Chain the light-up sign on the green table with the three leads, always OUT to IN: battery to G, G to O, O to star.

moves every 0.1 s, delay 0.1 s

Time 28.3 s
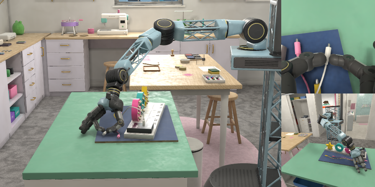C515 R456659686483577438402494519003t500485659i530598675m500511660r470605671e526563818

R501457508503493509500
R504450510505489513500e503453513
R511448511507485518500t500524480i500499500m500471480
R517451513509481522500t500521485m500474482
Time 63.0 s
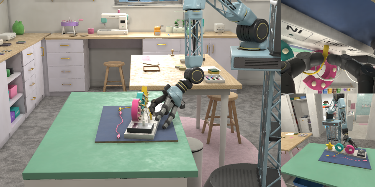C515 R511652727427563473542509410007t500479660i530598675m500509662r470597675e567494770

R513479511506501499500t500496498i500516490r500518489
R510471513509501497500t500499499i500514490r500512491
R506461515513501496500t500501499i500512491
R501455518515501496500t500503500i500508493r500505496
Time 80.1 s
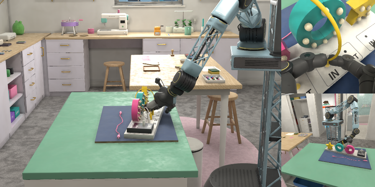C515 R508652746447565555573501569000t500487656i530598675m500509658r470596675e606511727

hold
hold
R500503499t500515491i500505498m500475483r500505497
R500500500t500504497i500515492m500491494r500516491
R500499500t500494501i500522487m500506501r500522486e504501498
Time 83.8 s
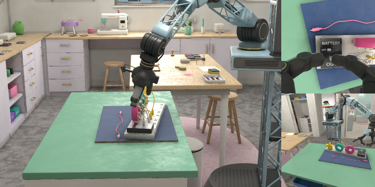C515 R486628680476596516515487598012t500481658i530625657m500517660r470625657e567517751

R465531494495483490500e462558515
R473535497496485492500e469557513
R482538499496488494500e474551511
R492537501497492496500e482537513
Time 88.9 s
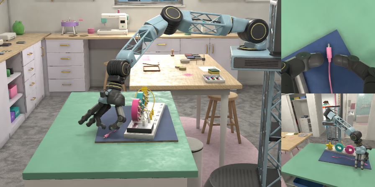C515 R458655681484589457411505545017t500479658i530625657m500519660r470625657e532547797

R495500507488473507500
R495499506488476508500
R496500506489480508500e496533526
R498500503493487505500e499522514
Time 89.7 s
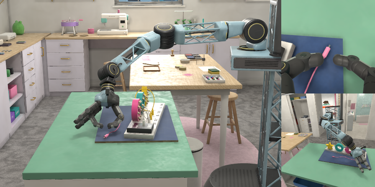C515 R456654684498577436400495497017t500479658i530625657m500519660r470625657e527568815

hold
hold
R500501500
hold
hold
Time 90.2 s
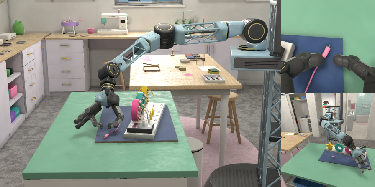C515 R456654684498577436400495498017t500479658i530625657m500519660r470625657e527568815

hold
R502503499500503500500t500498500m500501500
R503508498500506500500
R505512497500508500500
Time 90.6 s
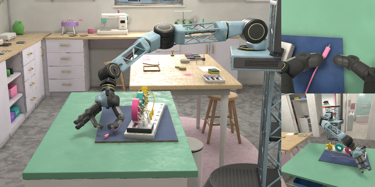C515 R457656683496577436400495502018t500478657i530625657m500520660r470625657e527568815

R504513497500508501500
R503512497499506501500
R501510496
R500509497500501500500
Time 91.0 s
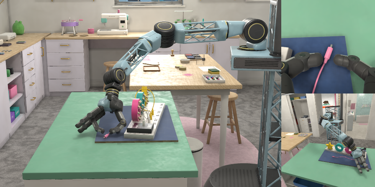C515 R458661682490576436401495510019t500478657i530625657m500520660r470625657e527567815

R500505497
hold
R500500500
Rt500502500m500498500
Rt500505500m500495500
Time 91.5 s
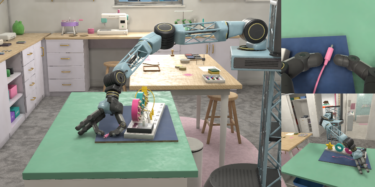C515 R458663681490576436401495510019t500478657i530625657m500520660r470625657e527568813

hold
Rt500504500m500495500
Rt500503500m500495500
Rt500503500m500495500
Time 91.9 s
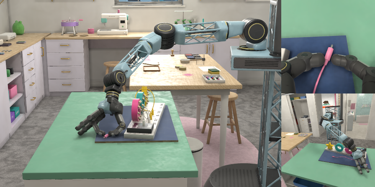C515 R458663681490576436401495510009t500482658i530625657m500515660r470625657e527568813

Rt500503500m500499500
Rt500502498i500499501m500494497r500499501
Rt500510493i500494505m500482488r500494505
Rt500516488i500493506m500472479r500493506
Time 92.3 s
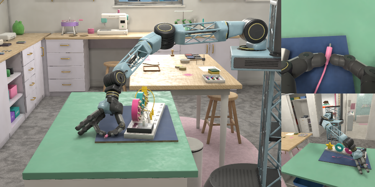C515 R458663681490576436401495510005t500484658i530625657m500513660r470625657e527568813

Rt500519487i500493506m500470476r500493506
Rt500521487i500492506m500468476r500492506
Rt500521486i500492506r500492506
Ri500492506r500492506
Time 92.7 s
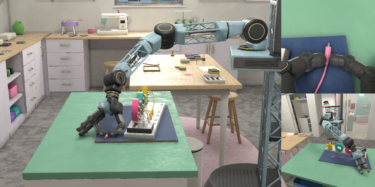C515 R458662681489576436401494510004t500484658i530615665m500512660r470618663e527568813

Ri500492505m500468475r500492506
Ri500492505
R500499500
R499495501i500494503r500492505
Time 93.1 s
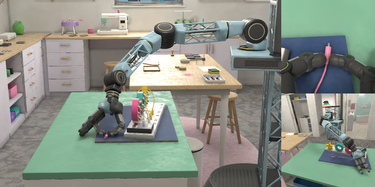C515 R457662681489576437401494510004t500484658i530605671m500512660r470615665e527567814

R495490507
R490486516i500495502r500492505
R482483527i500495502r500492505e498493519
R475483537i500495502r500492505
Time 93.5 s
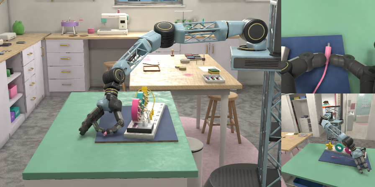C515 R456659684489576436401494510004t500484658i530600674m500512660r470607670e527566816

R471484546
R469486555500499501500
R470488562500498502500
R474491565501497504500e500498542
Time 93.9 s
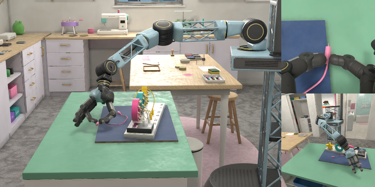C515 R445653701489576436401494510004t500484658i530595676m500512660r470600675e526565828

R480495567502496505500e503495546
R485496567502495507500e504494548
R490499569503494508500
R494498570504493510500
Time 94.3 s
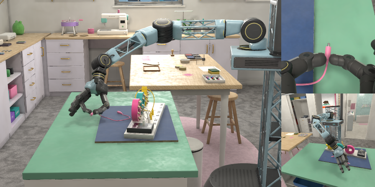C515 R435650731486577437401485503004t500484658i530595676m500512660r470599675e527563852

R500496569505491512500
R506494568506489515500e516485558
R513491566507487518500e521477560
R520488565509485520500e525472560
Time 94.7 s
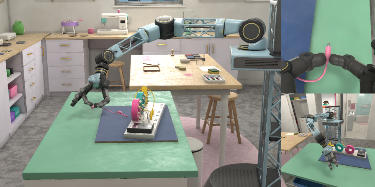C515 R435649755481578440405470492004t500484658i530595676m500512660r470599675e531560869

R527485559511483521500e529474559
R533482551513481523500e532474556
R537482537513481523500e530465543
R537480522513482522500
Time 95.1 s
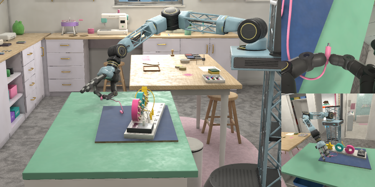C515 R445643779470578445423446466004t500484658i530595676m500512660r470599675e542549893

R537480510513483520500
R536482501513485517500
R533483496512487514500
R530485492511489513500
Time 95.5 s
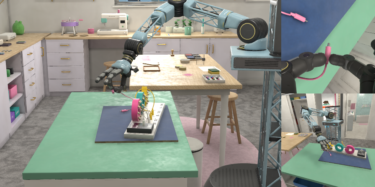C515 R461635786458577451455436438004t500484658i530595676m500512660r470599675e552522898

R529486491510489513500
R535484490512487514500
R541479487515485517500e510487506
R546478483518483519500e508487502
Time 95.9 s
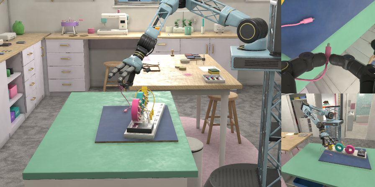C515 R474628782451575456479441422004t500484658i530595676m500512660r470599675e556514899

R550483480520482520500e503484492
R554490476523481520500e496479477
R555501470524481518500e485480461
R552513469524482515500e477485448
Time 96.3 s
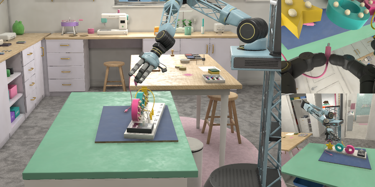C515 R494622774441572463515464408004t500484658i530595676m500512660r470599675e555508891

R544525470522484512500e470497442
R536532472519487510500e468509441
R527534476514490509500e469520447
R518533481510493508500e472528457
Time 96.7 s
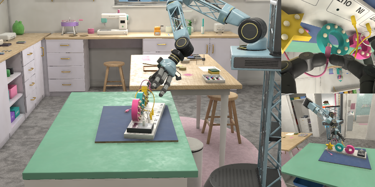C515 R511632763436570470538496408004t500484658i530595676m500512660r470599675e543510869

R509529487505496507500e477533472
R502525492502498507500e481534485
R497519496499500506500
R496514498499500504500
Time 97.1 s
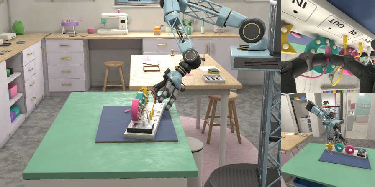C515 R514643758430565471543506410004t500484658i530595676m500512660r470599675e535523861

R497508500499500502500
hold
hold
hold
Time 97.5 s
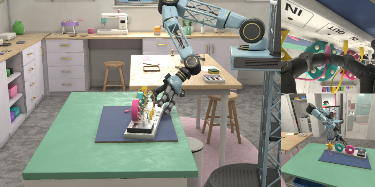C515 R513646758429563470543506410004t500484658i530595676m500512660r470599675e534526861

hold
R500500500
hold
R500503500
R500507501
R500510502499501499500
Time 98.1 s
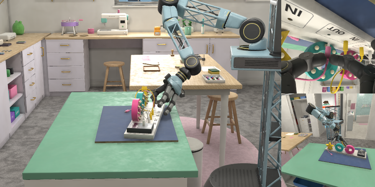C515 R513647758429563470543506410004t500484658i530595676m500512660r470599675e534526861

R500510502e497513505
R501509501e497512504
R501508501
R501506500
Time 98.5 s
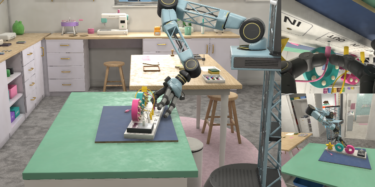C515 R513651758429564470542504409004t500484658i530595676m500512660r470599675e533531862

R500504500
hold
hold
hold
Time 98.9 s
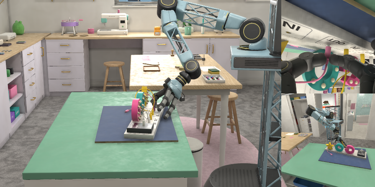C515 R513652759429563470542505409004t500484658i530595676m500512660r470599675e533532861

R501502500
R501503500
R501504500
R501504500
hold
